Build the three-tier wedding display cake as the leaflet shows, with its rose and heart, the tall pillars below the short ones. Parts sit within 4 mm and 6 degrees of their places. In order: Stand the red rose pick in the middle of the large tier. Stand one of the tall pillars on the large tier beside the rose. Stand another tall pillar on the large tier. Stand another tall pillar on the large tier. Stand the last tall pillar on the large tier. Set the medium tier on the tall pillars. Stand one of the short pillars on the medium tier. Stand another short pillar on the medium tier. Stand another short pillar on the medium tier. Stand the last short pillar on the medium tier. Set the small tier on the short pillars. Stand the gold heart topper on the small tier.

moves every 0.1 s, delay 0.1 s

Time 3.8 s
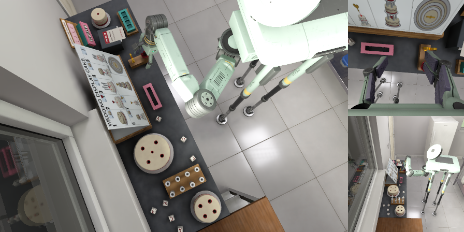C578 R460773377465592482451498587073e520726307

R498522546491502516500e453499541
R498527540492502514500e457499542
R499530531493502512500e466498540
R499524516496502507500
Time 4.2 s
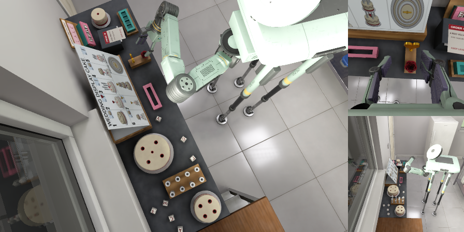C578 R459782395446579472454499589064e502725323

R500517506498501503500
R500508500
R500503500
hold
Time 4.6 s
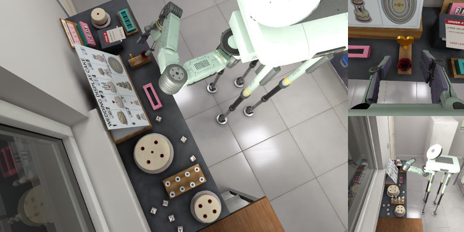C578 R459790400440574469455500589064e496725330

hold
R499510498500501500500
R497522496
R497531494500502500500
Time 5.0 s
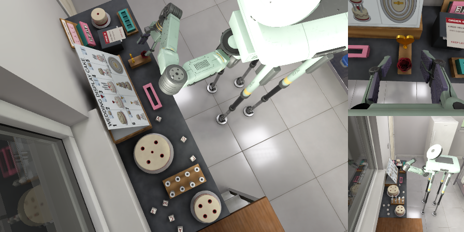C578 R459793399440574470455500590064e496726330

R497531495
R499526497
R500519500500501500500
R500511501
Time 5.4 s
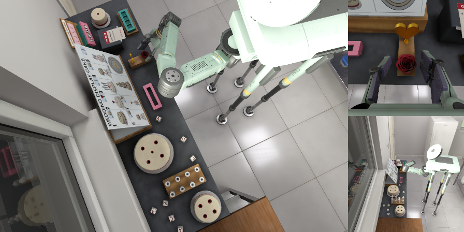C578 R458804398439574471457500590064e494731329

hold
hold
R500500500500500500466
hold
hold
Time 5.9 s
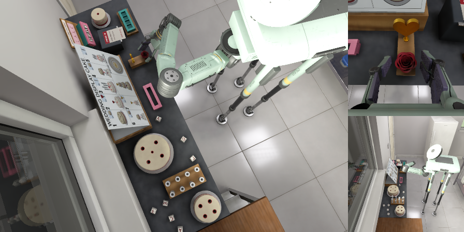C578 R457806398439574471457500590063e493733329

hold
hold
hold
hold
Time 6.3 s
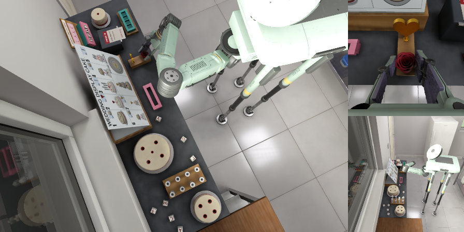C578 R457806398439574471457500590040e493733329

hold
hold
hold
R500484500
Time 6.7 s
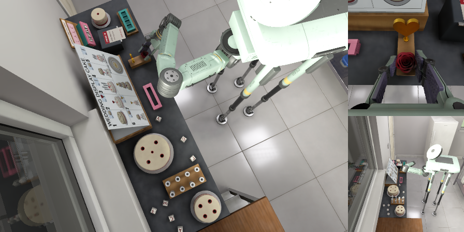C578 R457806398439574471457500590039e493733329

R500467499
R501453493
R501452484
R501457470e533496466
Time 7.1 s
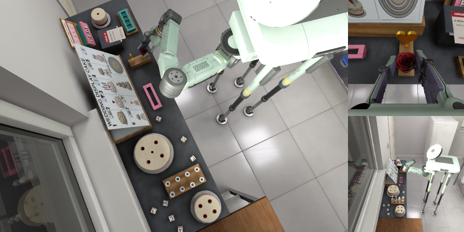C578 R458795397439574471458500591039e497728327

R502468458e536514456
R502477448e545518452
R503482445e552515456
R504485445
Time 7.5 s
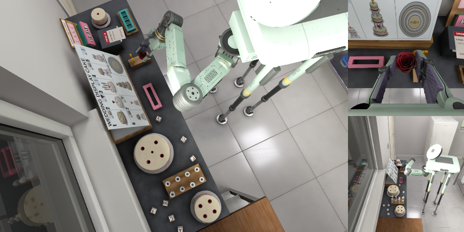C578 R458780381439574472458500591039e513730310

R504487445e562510466
R505489444e564511472
R506490444e563515477
R506491443
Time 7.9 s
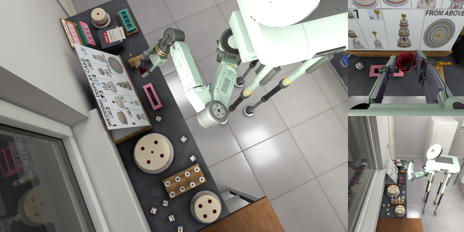C578 R460774358439574472458500591039e538735295

R506491444
R507492444
R507493444
R507494444
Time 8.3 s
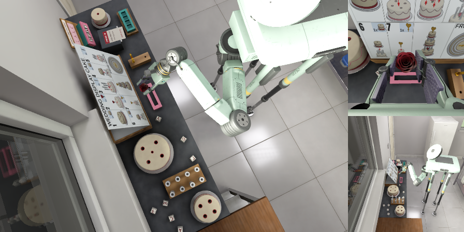C578 R463771335439574472458500591039e562744289

R507495444
R508496443
R508496445
R508497443
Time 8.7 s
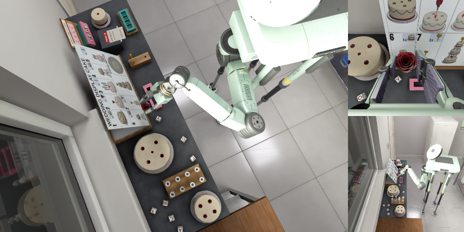C578 R466769312439574472458500591039e579753289

R507498444
R507500445499500501500
R508501443
R508505444
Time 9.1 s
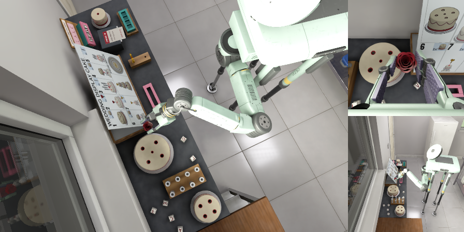C578 R469768288439574472458500591039e588759291

R508512447
R505524461
R503531475499499500500
R501526489
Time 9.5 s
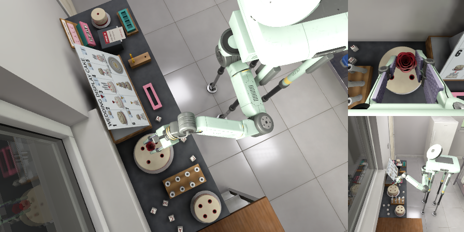C578 R472773267438573472458500591039e592766292

R500517497
R500508500
hold
hold
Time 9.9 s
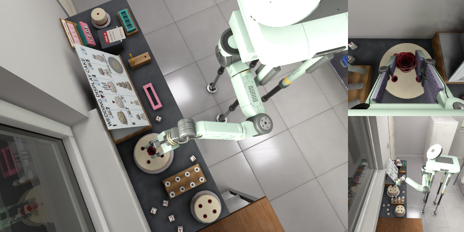C578 R472781264438573470457501590039e593771293

R500500501
R500501501
R498504501
R497509502
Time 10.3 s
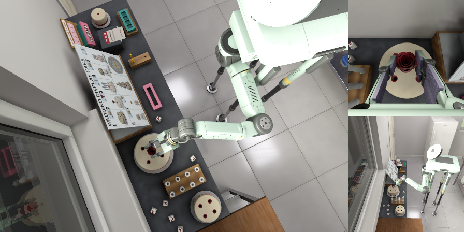C578 R472781265438573470457501590039e593771293

R497513502
R499515500
R500515500
R500516500
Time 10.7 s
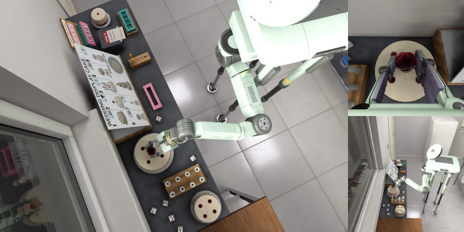C578 R471787265438573471457500590039e593774293

R500515500
R500512501
R500507501
hold
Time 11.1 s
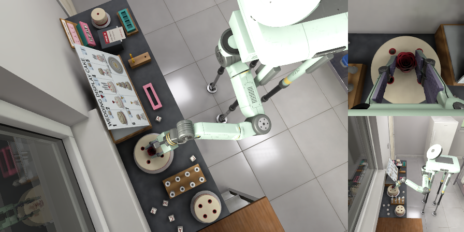C578 R471792265438573470457501590039e594777294

hold
R500501501501500500511
hold
hold
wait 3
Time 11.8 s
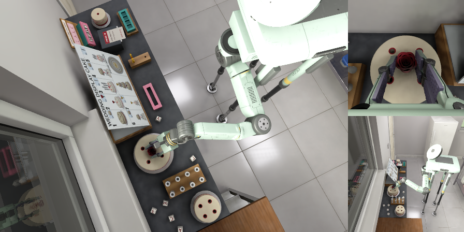C578 R471792265438573471457500590041e594778294

hold
hold
R501497499500500500514
R501484499
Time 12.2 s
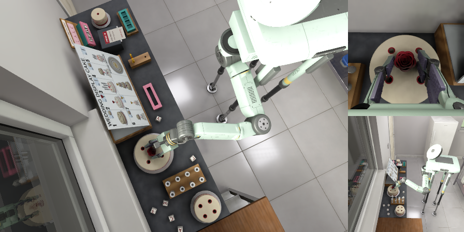C578 R471793265438573471457500590051e594778294

R505470496499499500505
R516465487499497501500
R530471476499495501500
R540480467499494502500
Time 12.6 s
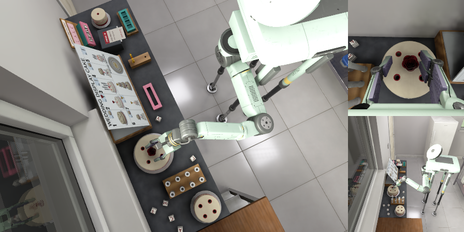C578 R478780260439572467454501589058e597772294

R542488465499494502500
R543494464499493502500
R544495463499493502500
R545496463499493502500
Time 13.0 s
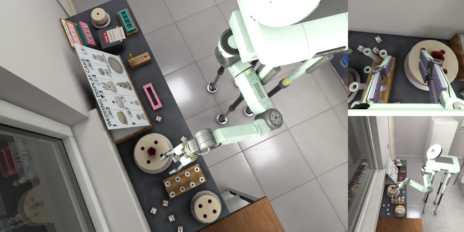C578 R494776247440570462447500585058e605773298

R543497464499494502500
R539498468499495501500
R532498474500496501500
R518499485500498500500
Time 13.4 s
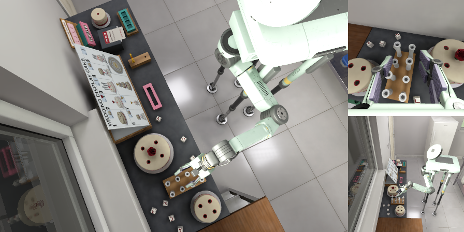C578 R510775233441568457440500580058e613775303

R507500494
hold
hold
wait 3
R499500500
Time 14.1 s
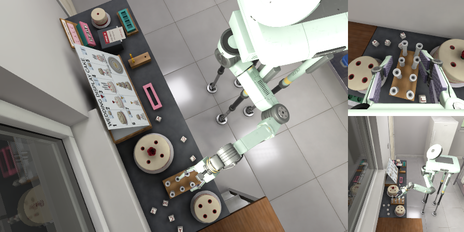C578 R514775231442568456440500580058e614775304

hold
hold
hold
R487506499500500500482
R473512498
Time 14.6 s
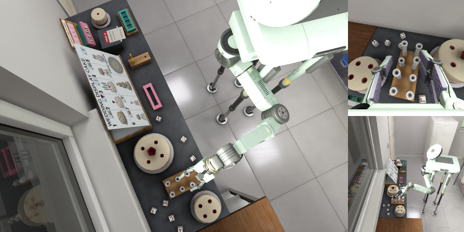C578 R513775230442568456440500580058e614775304

R459519498
R456522496500499500500
R460526495
R466529493500499500500
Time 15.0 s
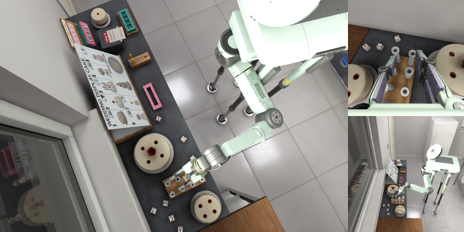C578 R499782229442569456439500579040e606776299

R481527495
R493522498
R501512500
hold
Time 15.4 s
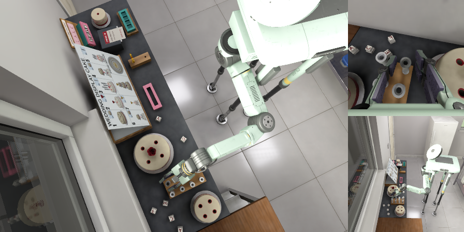C578 R490792227443569456439500579040e599780297

R500500500
R500499500500500500472
hold
hold
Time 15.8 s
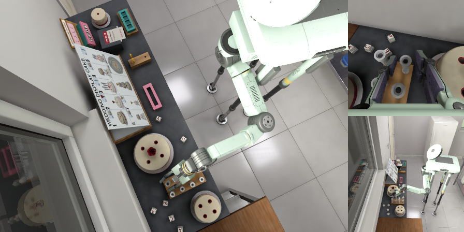C578 R490794227443569455439500579039e600781297

hold
hold
hold
hold
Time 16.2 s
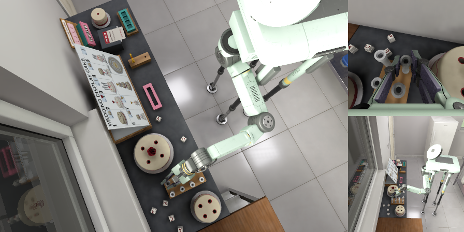C578 R490793227443569455439500579021e600781297

hold
hold
hold
R500484500
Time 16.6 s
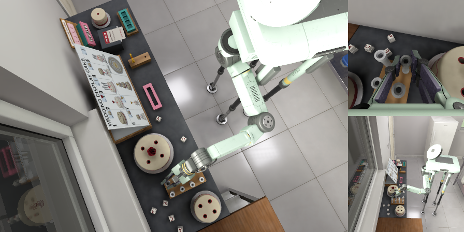C578 R490793227443569455439500579021e600781297

R499467501
R492454508
R482455516
R472460526
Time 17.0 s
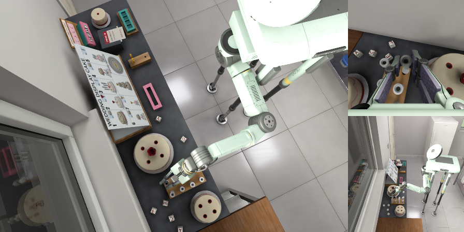C578 R487778231443569455439500579021e597771294

R466468532
R462474536
R461478539
R462483540
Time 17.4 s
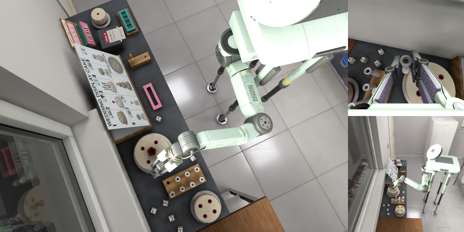C578 R474767243443569455438500579021e590764291

R462486542
R468493544
R475502546
R489515536
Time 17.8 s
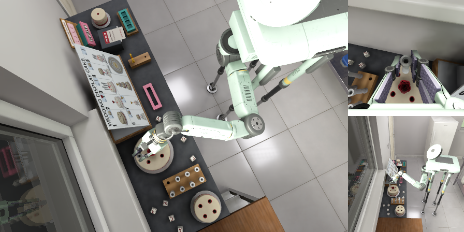C578 R460762261443569455438500579021e579757289

R500524522
R504519509501501501500
hold
hold
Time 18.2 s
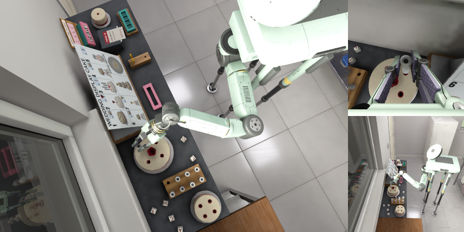C578 R459770269442568456439499579021e578760289

hold
R500500500
R500501500
R500505500
R500510500
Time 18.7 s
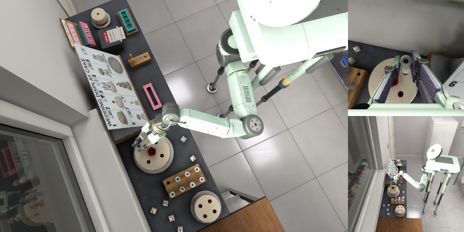C578 R459770269442568456439499579021e578760289

R500515499
R500519500
R500520500
R500517500
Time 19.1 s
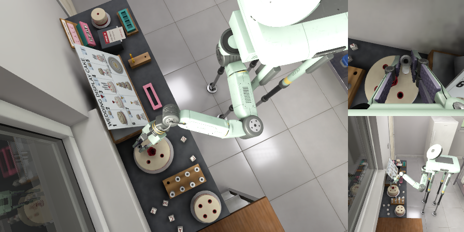C578 R459777269442568456439499579021e579763289

R501511500
hold
hold
hold
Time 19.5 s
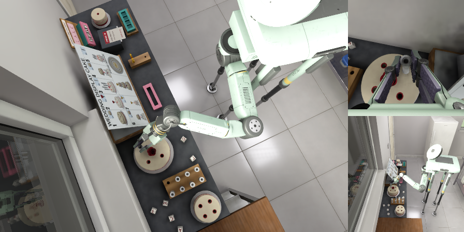C578 R459780269441568456439499579021e580766289

R500502500501499499510
hold
hold
hold
R500497500500500500509
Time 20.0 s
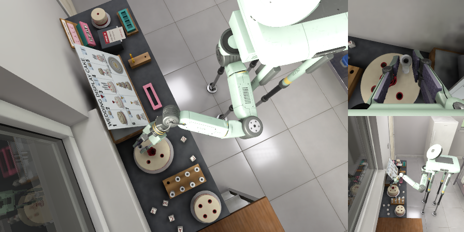C578 R459780269442569456438499579031e580766289

R500485500
R503473499
R516467494
R529472487500500499500
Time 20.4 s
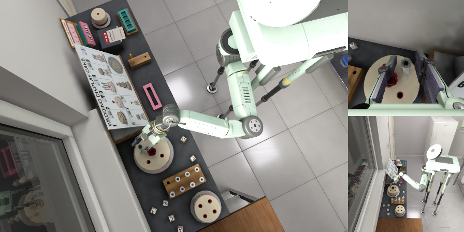C578 R459775269442569456438499579040e580763289

R537486478
R539500471
R539511466501500499500
R538516465
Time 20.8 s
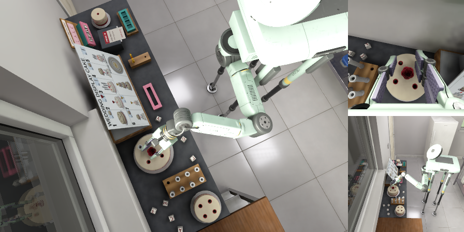C578 R473768261443569456438500579040e591762291

R535518466
R535519466500499499500
R535519465
R534518466500499499500
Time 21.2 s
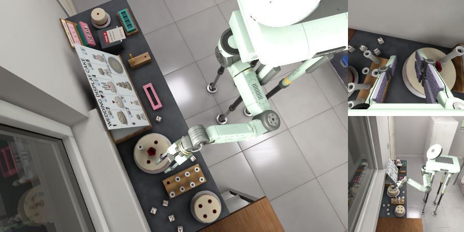C578 R490776245444570456438500579040e604771297

R530517470
R524513477
R514508486500500499500
hold
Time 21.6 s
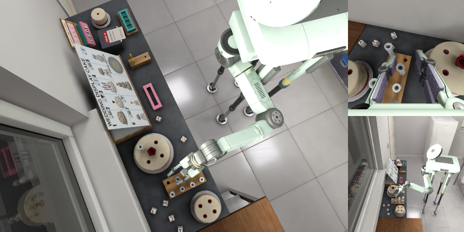C578 R502782233444571456438500578040e608775300

R500500500
hold
hold
hold
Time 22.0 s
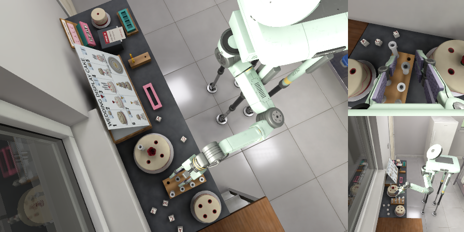C578 R502783233445571456438500578040e608775300

R500513500
R500525500
R500528500
R500522500
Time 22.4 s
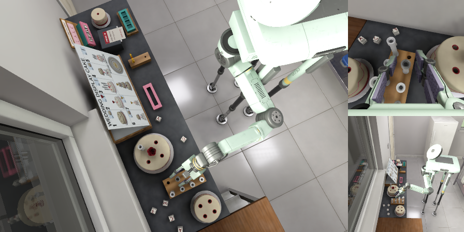C578 R502789233445571456438500578040e609778301

R500513500
hold
hold
R500500501500500500472
hold
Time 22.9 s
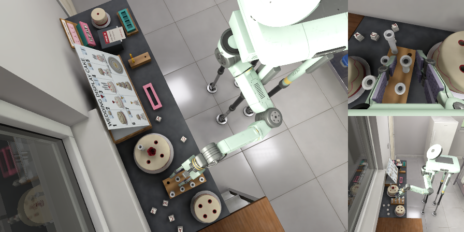C578 R502794233445571456438500578040e609782302

R500500500
hold
hold
hold
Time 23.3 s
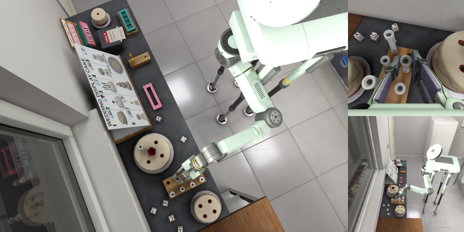C578 R502794233445571456438500578021e609782302

hold
hold
hold
hold
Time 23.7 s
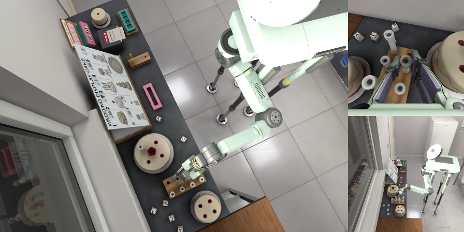C578 R502794233445571456438500578021e609782302

R500484500
R499468502
R496457510
R491457520
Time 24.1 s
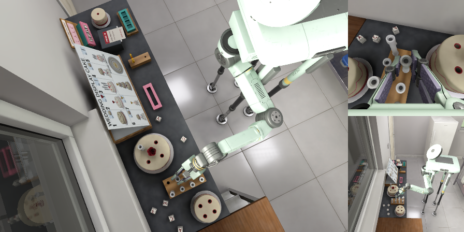C578 R502787233445571456438500578021e609778301

R486462532
R482470541
R478477546
R477481547
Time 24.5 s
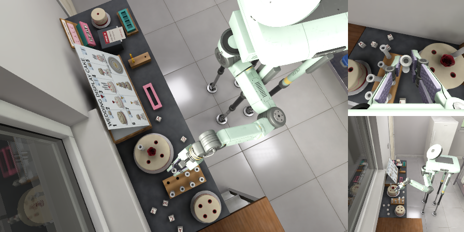C578 R497772245445571456438500578021e607769299

R477485548
R476489548
R472492546
R468497541
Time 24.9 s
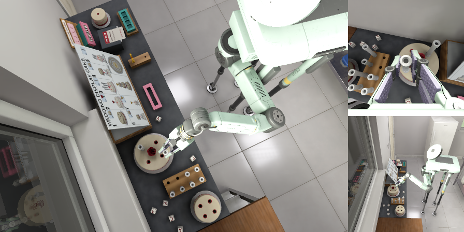C578 R487765265445571456438500578021e602761296

R472509526
R479519512
R489516503
R496507500
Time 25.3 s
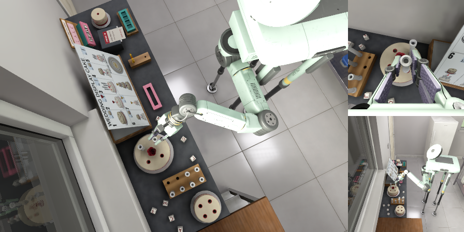C578 R476768277445571456438500578021e593758292

hold
hold
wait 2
R501499499
hold
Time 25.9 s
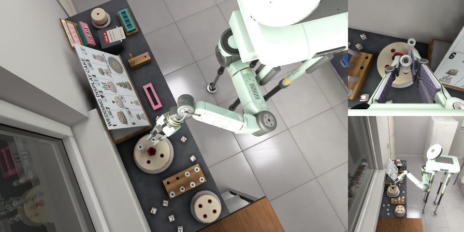C578 R475770277445571456438500578021e592759292

hold
hold
R500505501
R499510501
